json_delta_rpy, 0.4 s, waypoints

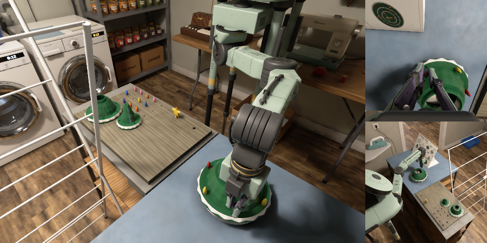R 783 368 106, 0 1 -100, 0 -100 -1, 11. Base. Camera 1077 446 591, -59 -49 -63, -64 77 1

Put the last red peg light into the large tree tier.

{"arm": {"position": {"x": -0.3, "y": 0.3, "z": -13.4}, "rotation": {"roll": -0.1, "pitch": 0.0, "yaw": 0.0}, "grip": 0.05}, "base": {"forward": 0.0, "left": -0.1, "turn_left": 0.0}}
